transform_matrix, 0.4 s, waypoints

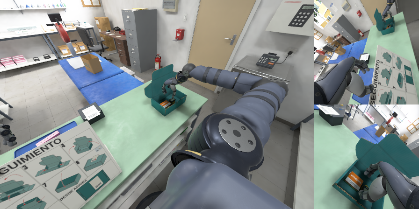R 411 -555 145, -2 -1 -100, 100 -2 -2, 49, tips 15 15 124, 23 79 125, 7 78 125, -10 41 66, -21 39 60. L 482 114 331, 0 0 -100, -50 86 0, 42, tips 15 -18 124, 24 -75 125, 7 -75 125, -10 -41 66, -21 -39 60. Base. Head -50 44. Camera 103 -63 603, 46 -55 -70, -77 -64 0
right matrix: 0.021 1.000 -0.020 0.411 1.000 -0.022 -0.010 -0.555 -0.011 -0.020 -1.000 0.145; gripper: 0.049; thumb: 0.015 0.015 0.124; index: 0.023 0.079 0.125; middle: 0.007 0.078 0.125; ring: -0.010 0.041 0.066; little: -0.021 0.039 0.060
left matrix: -0.865 -0.502 0.003 0.482 -0.502 0.865 0.001 0.114 -0.003 -0.001 -1.000 0.331; gripper: 0.042; thumb: 0.015 -0.018 0.124; index: 0.024 -0.075 0.125; middle: 0.007 -0.075 0.125; ring: -0.010 -0.041 0.066; little: -0.021 -0.039 0.060
base: 0.000 0.000 0.000
head: -0.871 0.769

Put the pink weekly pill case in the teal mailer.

right matrix: -0.139 0.989 -0.054 0.397 0.990 0.139 -0.003 -0.457 0.005 -0.054 -0.999 0.173; index: 0.023 0.078 0.125; little: -0.021 0.039 0.059
left matrix: -0.865 -0.502 0.004 0.483 -0.502 0.865 0.001 0.114 -0.004 -0.001 -1.000 0.331; thumb: 0.015 -0.018 0.125; middle: 0.007 -0.075 0.126; little: -0.022 -0.039 0.059
base: 0.000 0.000 0.001
head: -0.870 0.769
